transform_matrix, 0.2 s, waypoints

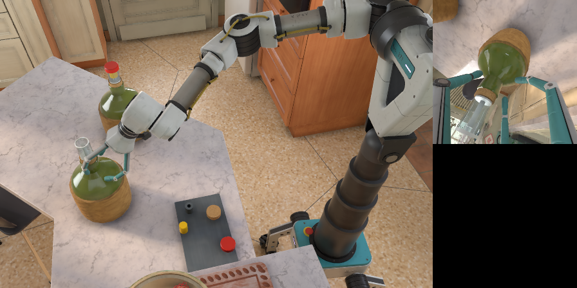R 849 -12 225, 57 0 -82, 0 100 0, 75, tips 0 -65 199, 28 17 200, -29 16 199. Base. Camera 549 687 1137, -5 -65 -76, -100 8 0
matrix: -0.819 0.004 0.574 0.849 0.002 1.000 -0.004 -0.012 -0.574 -0.002 -0.819 0.225; gripper: 0.075; thumb: 0.000 -0.065 0.199; index: 0.028 0.017 0.200; middle: -0.029 0.016 0.199
base: 0.000 0.000 0.000

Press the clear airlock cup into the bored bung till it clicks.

matrix: -0.819 0.004 0.574 0.849 0.002 1.000 -0.005 -0.012 -0.574 -0.003 -0.819 0.225; gripper: 0.082; thumb: 0.000 -0.062 0.199; index: 0.037 0.021 0.199; middle: -0.038 0.022 0.199
